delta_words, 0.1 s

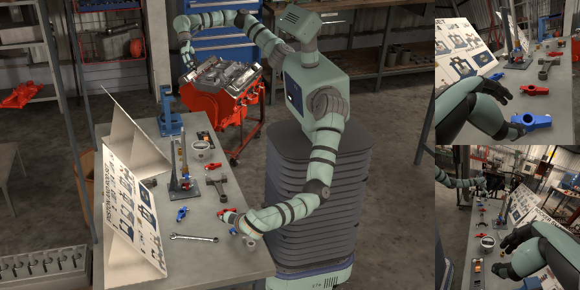R -118 737 1858, 44 88 -18, -37 0 -93, 25, tips 13 20 105, 20 58 105, 6 58 106. L 43 1014 1124, 18 82 55, 89 10 -44, 44, tips 12 -11 104, 20 -67 105, 5 -68 105. Base. Camera 1074, -1 53 85, 100 2 0

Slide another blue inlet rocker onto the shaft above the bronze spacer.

R right 0 open 1t500500500i500501500 L right 1 down 4 away 4 cw 1t500500500i500500500
